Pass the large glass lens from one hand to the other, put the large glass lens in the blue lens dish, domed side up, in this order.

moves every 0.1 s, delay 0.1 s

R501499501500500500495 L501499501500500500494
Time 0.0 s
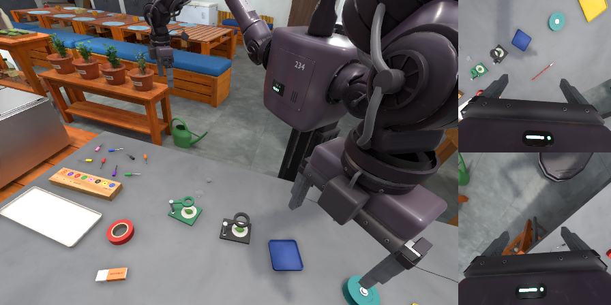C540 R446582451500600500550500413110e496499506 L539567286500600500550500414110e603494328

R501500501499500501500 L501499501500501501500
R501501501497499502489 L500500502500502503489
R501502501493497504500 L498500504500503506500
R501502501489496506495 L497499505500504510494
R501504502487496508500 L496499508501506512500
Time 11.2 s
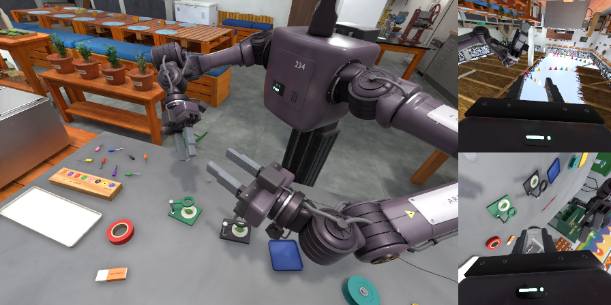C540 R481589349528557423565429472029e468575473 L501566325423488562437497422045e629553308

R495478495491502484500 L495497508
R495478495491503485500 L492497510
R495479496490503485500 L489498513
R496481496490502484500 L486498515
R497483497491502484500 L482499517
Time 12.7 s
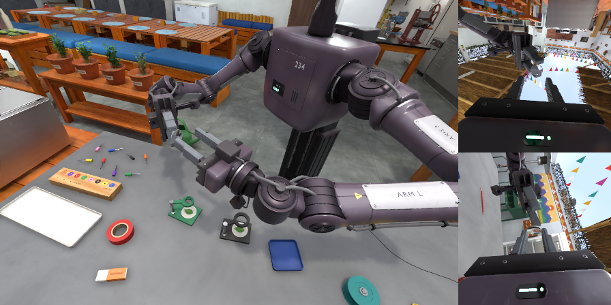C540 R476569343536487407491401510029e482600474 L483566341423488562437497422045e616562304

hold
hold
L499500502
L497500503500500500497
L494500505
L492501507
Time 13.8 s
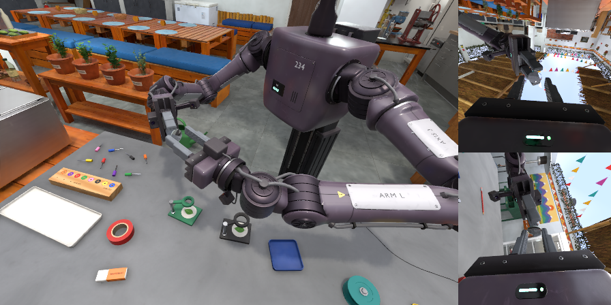C540 R476569343536487407491401510029e482600474 L477567344423488562437497422042e610565303

L500499502
L500499501500500500496
hold
L501499502500500500496
L501500502500500500496
L501500501500500500496
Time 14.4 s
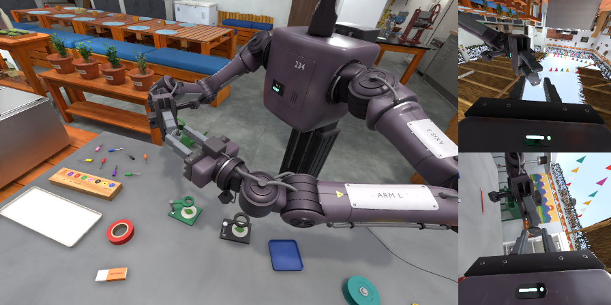C540 R476569343536487407491401510029e482600474 L477567344423487562437498422038e609565303

hold
L500499502499500500496
L500499502499500500496
hold
L501499501500500500496
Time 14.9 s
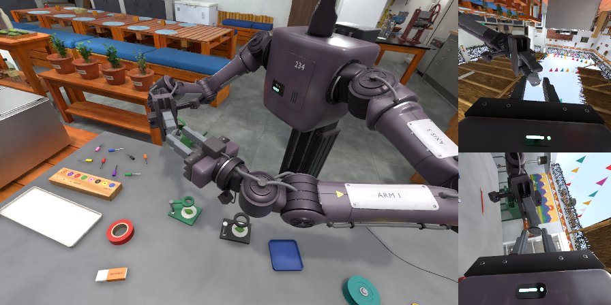C540 R476569343536487407491401510029e482600474 L477567344423488563437497422034e609565303

hold
L501499501500500500496
hold
L500499501500500500496
L500499502500500500505
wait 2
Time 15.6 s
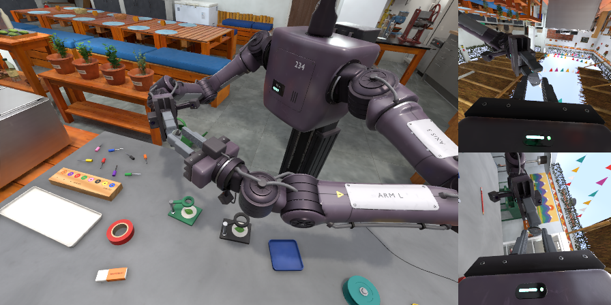C540 R476569343536487407491401510029e482600474 L477567344423488563437497422029e609565303

R501499502500500500517
hold
hold
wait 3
R500500502 L501499501
R499500503 L502499500
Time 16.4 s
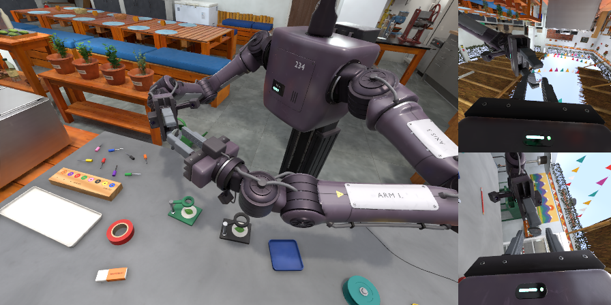C540 R476569344536488407491401510046e482600474 L477567344423488563437497422029e609565303

R496500505 L503499500
R492500508 L504499499
R488500513 L506498498498500498500
R486500517 L509498496496499494500
R485500520 L512499495494499491500
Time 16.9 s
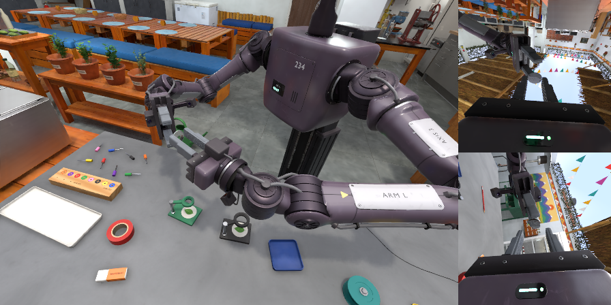C540 R473570346536488407491401510046e482599477 L478567343423488563437498422029e611564303

R485499523 L516502494492499488500
R486497524 L521504492491499487500
R489496525 L527508489491498487500
R491495524 L531513487491498486500
R493495523 L534518486491499486500
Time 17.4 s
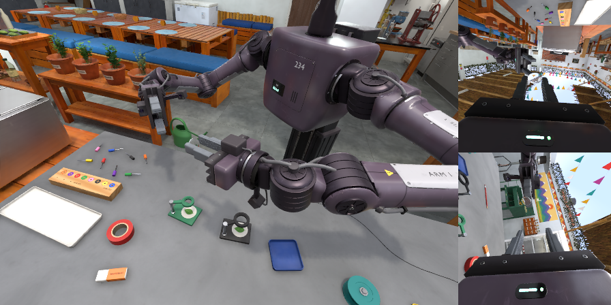C540 R464569359536488407491401510046e481598485 L489569338421516560440499420029e623555305

R493495522e499494516 L535522484491499487500
R494495521 L536526484491499487500
R495496518 L536529484491499486500
R496496514 L536532485491499486500
R497497511 L536533485491498486500
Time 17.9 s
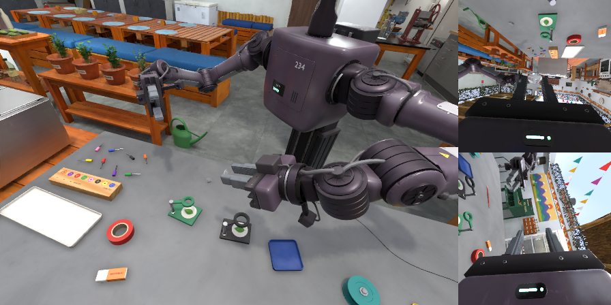C540 R460567370536488407491401510046e482595494 L508583328427545552442501418029e635548312

R499498507 L536534484491498486500
R500498505 L536533484491499486500e507499504
L536534484491499486500e506499503
L535533484491498486500
L533534486491498486500
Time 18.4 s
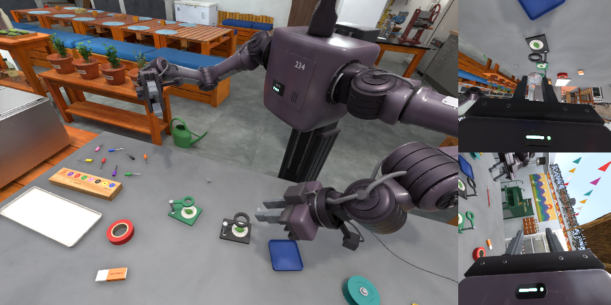C540 R459566373536488407491401510046e482595496 L528602318441570540445501416029e642545317

L529533488491499486500
L523531491491498486500
L516528493491498487500
L510524496491498487500
L506519499492498487500
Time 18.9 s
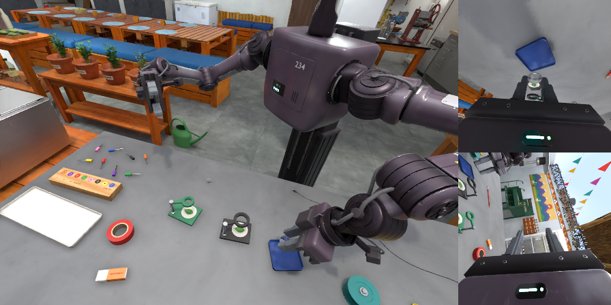C540 R459566373536488407491401510046e482595496 L542620312461589525448501414029e641544316

L503515500493499489500
L501511501494499492500
L500507501
L501503501499500498500
hold
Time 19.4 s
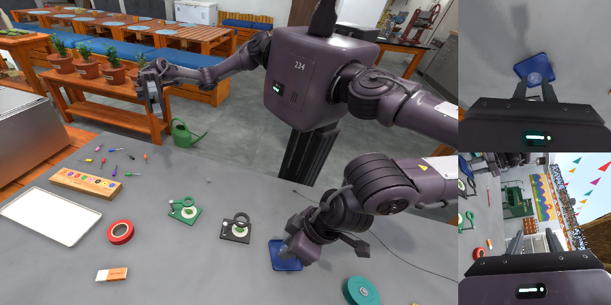C540 R459566373536488407491401510046e482595496 L544628311476596513451500413029e633549310

L500499501
hold
hold
L501502501
L501504501
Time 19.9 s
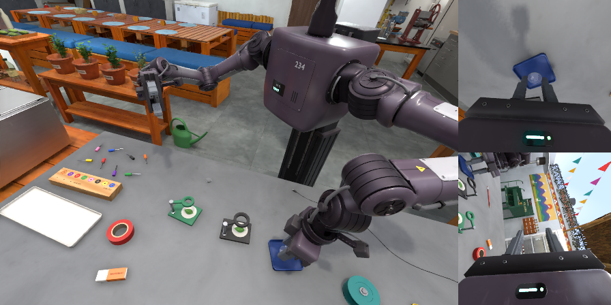C540 R459566373536488407491401510046e482595496 L544629311477597513450500413029e632550310

L501505501
L500506501
L500505501
L501502501
L501501501
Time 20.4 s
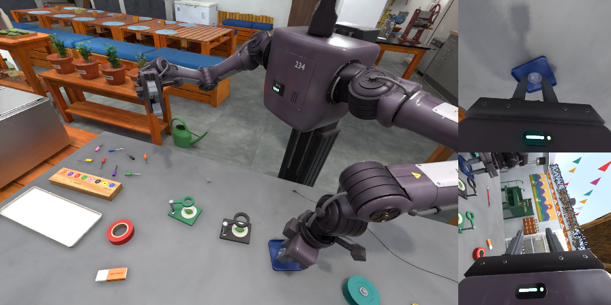C540 R459566373536488407491401510046e482595496 L544632311478597513450500413029e632550309

hold
hold
hold
L501500501500500500510
L501500501500500500508
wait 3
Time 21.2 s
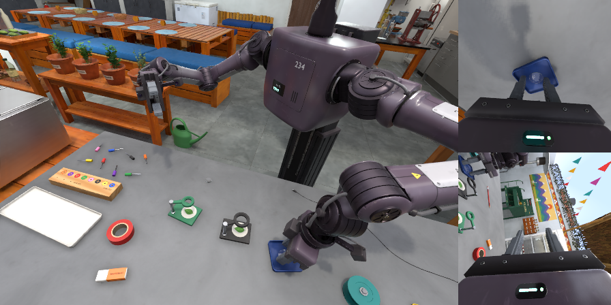C540 R459566373536488407491401510046e482595496 L544632311477597513450500413036e632550310

L500500501
L500499501
L500496501
L500491501
L501485501
L503480501
L506475501
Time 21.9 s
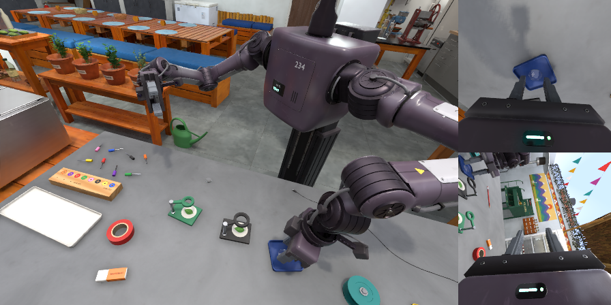C540 R459566373536488407491401510046e482595496 L544630311478597513450500413037e632550310

L508472501
L510472501
L511475501
L511480501
L509485500
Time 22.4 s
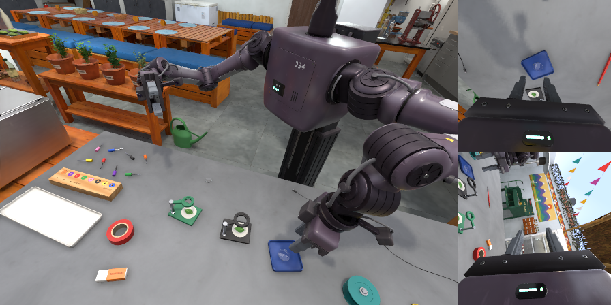C540 R459566373536488407491401510046e482595496 L549614311477597513450500413037e637546313

L506490500
L503494501
hold
hold
hold
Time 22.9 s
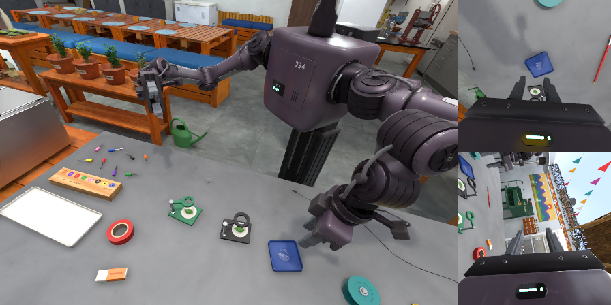C540 R459566373536488407491401510046e482595496 L551610310477597513450500413037e639545315

hold
hold
L501500501
hold
hold
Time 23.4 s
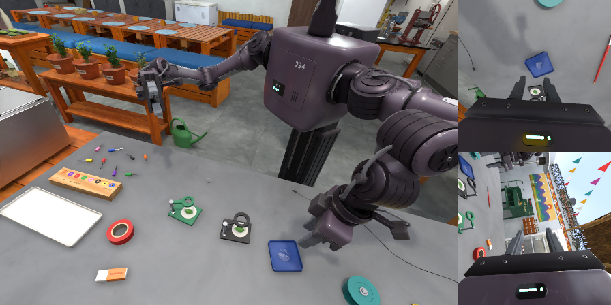C540 R459566373536488407491401510046e482595496 L551610310478597513450500413037e639545315

hold
hold
hold
hold
hold
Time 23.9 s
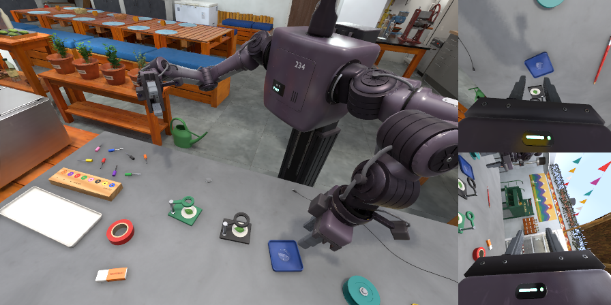C540 R459566373536488407491401510046e482595496 L551610310478597513450500413037e639544315

done
